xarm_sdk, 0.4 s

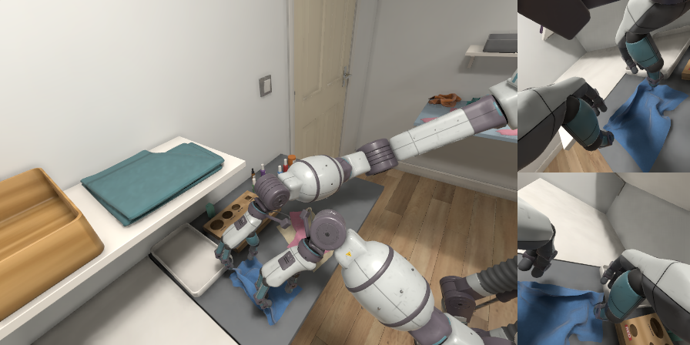R 869 175 95, 6 5 -100, 80 60 8, 49, tips 21 23 153, 30 93 154, 6 93 154. L 730 253 93, 7 5 -100, -78 -61 -9, 48, tips 21 -24 153, 30 -93 154, 6 -93 154. Base. Camera 624 604 755, 27 -78 -57, -96 -27 -9
right.set_servo_cartesian([868.9, 174.9, 94.9, 175.3, -0.3, 126.8])
right.set_gripper_position(353)
right.move_thumb(20.8, 23.0, 153.1)
right.move_index(30.1, 92.9, 154.4)
right.move_middle(5.7, 92.8, 154.3)
left.set_servo_cartesian([729.8, 253.3, 93.2, -175.0, 0.1, -52.0])
left.set_gripper_position(346)
left.move_thumb(21.3, -23.8, 152.9)
left.move_index(30.0, -92.6, 154.4)
left.move_middle(5.8, -92.9, 154.4)
base.move(0.0, 0.0, 0.0)

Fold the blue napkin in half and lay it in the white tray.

right.set_servo_cartesian([867.3, 166.0, 88.9, 176.0, -0.4, 128.8])
right.set_gripper_position(357)
right.move_thumb(20.9, 22.5, 153.1)
right.move_index(30.0, 92.7, 154.4)
right.move_middle(5.8, 93.0, 154.2)
left.set_servo_cartesian([728.5, 238.1, 87.2, -175.8, 0.2, -50.0])
left.set_gripper_position(352)
left.move_thumb(21.5, -23.1, 152.9)
left.move_index(29.9, -92.7, 154.4)
left.move_middle(5.9, -93.5, 154.3)
base.move(-0.1, 0.0, 0.0)
